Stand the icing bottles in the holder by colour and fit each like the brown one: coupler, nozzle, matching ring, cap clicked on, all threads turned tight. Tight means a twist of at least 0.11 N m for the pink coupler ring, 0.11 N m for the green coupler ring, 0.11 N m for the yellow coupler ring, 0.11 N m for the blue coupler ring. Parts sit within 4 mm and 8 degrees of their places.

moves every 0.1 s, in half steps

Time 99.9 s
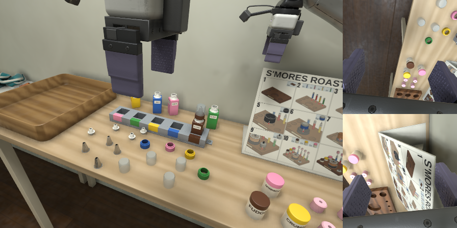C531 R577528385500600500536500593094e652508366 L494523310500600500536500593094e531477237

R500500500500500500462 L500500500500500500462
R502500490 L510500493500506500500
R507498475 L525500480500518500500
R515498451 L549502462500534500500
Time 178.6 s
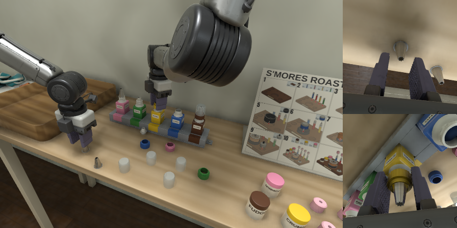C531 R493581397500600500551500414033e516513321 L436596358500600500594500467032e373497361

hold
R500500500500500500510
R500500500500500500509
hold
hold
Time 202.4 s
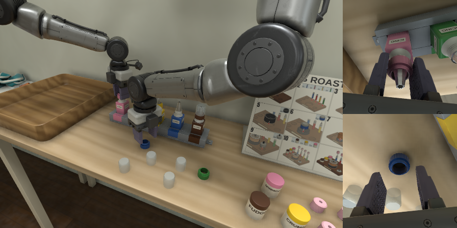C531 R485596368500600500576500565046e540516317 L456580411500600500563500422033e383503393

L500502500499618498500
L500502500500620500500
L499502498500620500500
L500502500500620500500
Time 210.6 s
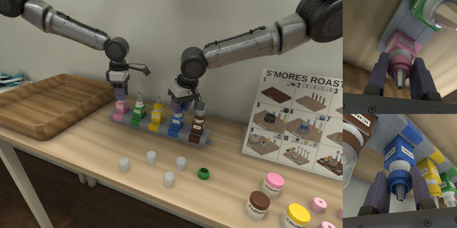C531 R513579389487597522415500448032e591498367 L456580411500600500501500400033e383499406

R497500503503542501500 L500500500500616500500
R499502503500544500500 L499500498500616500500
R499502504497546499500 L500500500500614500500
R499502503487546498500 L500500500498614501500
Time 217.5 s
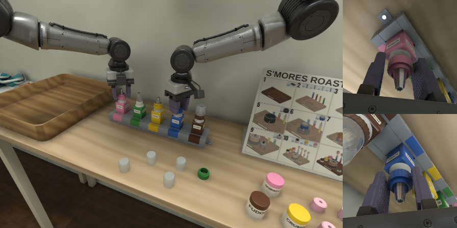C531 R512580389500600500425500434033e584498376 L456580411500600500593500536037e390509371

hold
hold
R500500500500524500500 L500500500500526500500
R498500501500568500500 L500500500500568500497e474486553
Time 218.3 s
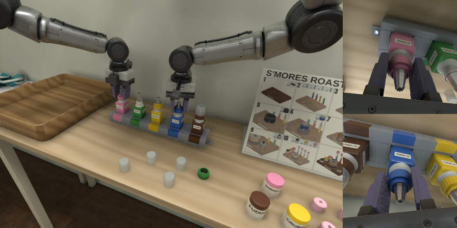C531 R512580390500600500400500499033e583504362 L456581411500600500594500467033e384505387

R500500500500616500500 L500500500500616500500
R500502500500616500500 L500500500500614500500
R500502500500616500500 L500500500500614500500
R500502500500614500500 L500500500500616500500e503478569
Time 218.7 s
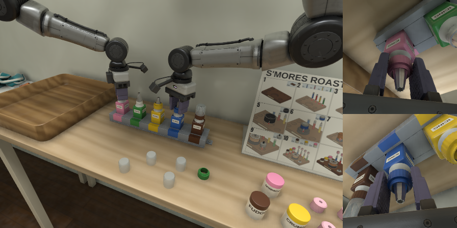C531 R512580390500600499439500579033e579509349 L456581411500600500531500405033e382500401

R500502500502614499500 L500500500498616501500
R500502500502616499500 L500500500498616501500
R500502500500616500500 L500500500500614500500
R500502500500616500500 L499500498500616500500
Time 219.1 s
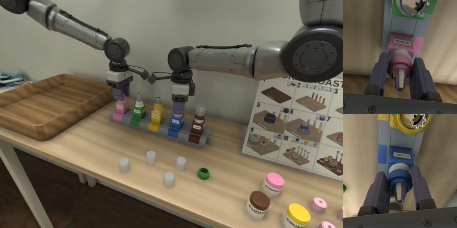C531 R512580390500600500515500599033e570514336 L456581411500600500452500412033e384496413

R500502500500614500500 L500500500500616500500
R500502500500614500500 L500500500500616500500
R500502500500614500500 L500500500500614500500
R498502501499616498500 L500500500501616502500
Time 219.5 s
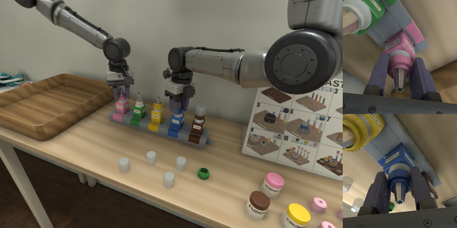C531 R512580390499600500582501557033e558516324 L456581411501600500403501474033e387492423

R498502501499616498500 L500500500501616502500
R500502500500616500500 L500500500500616500500e534474556
R500500500502616499500 L500500500500616500500
R500502500502616499500 L500500500500616500505
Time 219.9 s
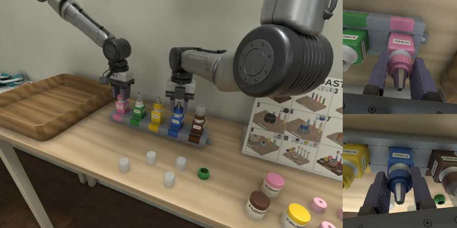C531 R512580390500600500598500479033e540516315 L456581411500600501415500553033e394487434

R498502501500614500500 L500500500498616501500
R498500501500614500500 L501500502500616500500
R498502501500590500500 L501500502500594500500e536482532
R497500499500548500500 L498500501500550500500
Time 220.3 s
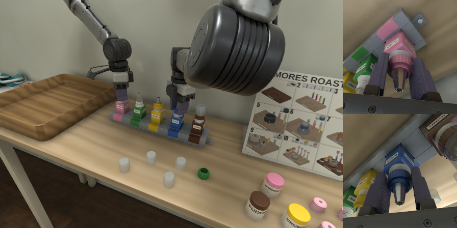C531 R512580390500600500561500421033e521512311 L456581411500600500469500595033e402482443

R500500500500514500500
L500500500
hold
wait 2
R500500500500500500510 L500500500500500500510
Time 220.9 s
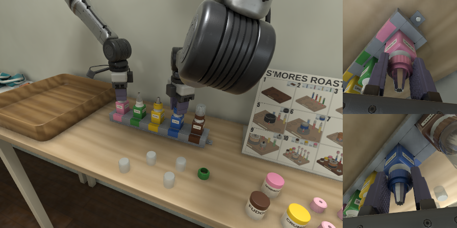C531 R512580389500600500551500414032e519512311 L456581411500600500481500598033e403482443

L500500500500500500509
hold
hold
hold
hold
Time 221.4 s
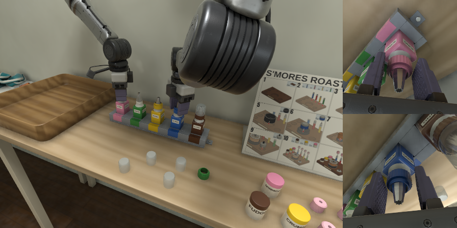C531 R512581389500600500551500414042e519512311 L456581411500600500481500598042e403482443

R498500501500474500500 L500492500500490500500
R499500503502432499500 L500478500500470500500
R501500502502398499500 L501458497500444500500
R502500499500386500500 L502440493500420500500
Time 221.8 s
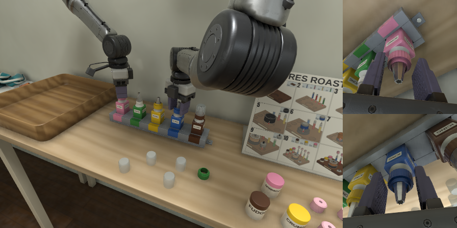C531 R512580390500600501581500441042e529514312 L456577411500600500462500592042e398481442

R499500498498384501500 L505436479500402500500
R500500500500384500500 L510448454500392500500
R502500499500384500500 L515474433500388500503
R501500497500386500500 L517502422500386500500
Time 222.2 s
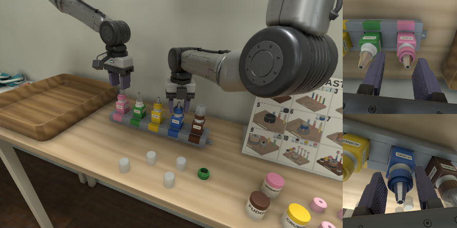C531 R512580390500600500598500519042e548516318 L458566403500600500410500543042e390486433

R500500500498386501500 L519522419500386500500
R500500500498386501500 L519532419500386500500
R501500502500384500500 L517536422500386500500
R500500500500384500500 L518536424500386500500
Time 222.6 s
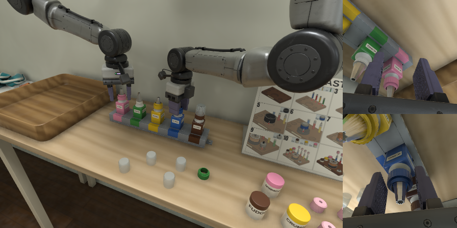C531 R512580389500600500554500584042e563515329 L462572387500600500406500465045e389499413

R500500500500384500500 L516538425500386500500
R500500500498386501500 L518538424500386500500
R500500500498386501500 L516538425500386500500
R498500501500384500500 L518536424500386500500e512524382
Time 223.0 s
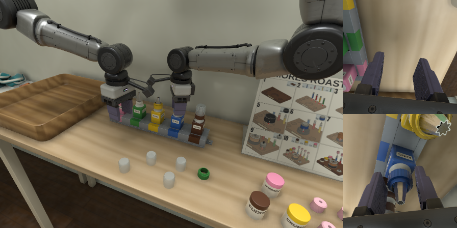C531 R512581389501600500486500599042e574512341 L465579374500600500451500413045e390507389

R500500500501384502500 L516536425500388500500e516518380
R501500502499386503500 L519536426502388499500e519510377
R500500500498386501500 L516538425500386500500e524502373
R500500500500384500500 L518538424500386500500e531494375
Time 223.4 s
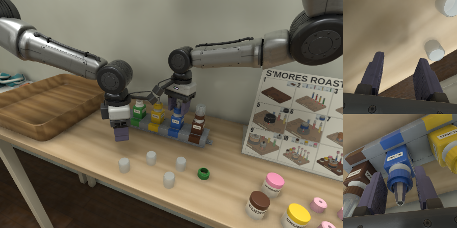C531 R512581389500600500413500549042e581507355 L469587356500600500538500407045e393510364

R500500500500384500500 L515536427500392500500e533490383
R500498500500386500500 L515532433502400499500e535486395
R498498501500386500500 L511524447502418499500
R498498501500384500500 L510518461500442500500
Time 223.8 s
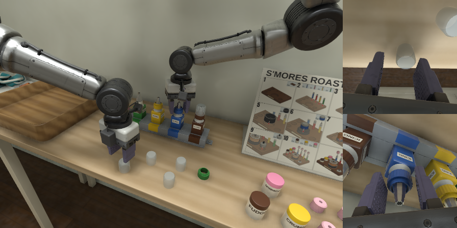C531 R512580389500600500404500470042e584502369 L472594343500600500589500454045e401507343

R501500502498408501500 L505510479500468500500
R501500502498452501500 L502504493500486500500
hold
hold
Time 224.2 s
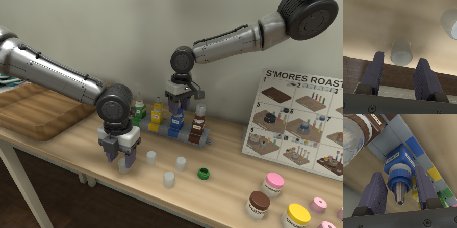C531 R512581389500600500425500434042e584498376 L472595340500600500595500468045e403506338

hold
L505504507
L506510511
R500500500 L506518511
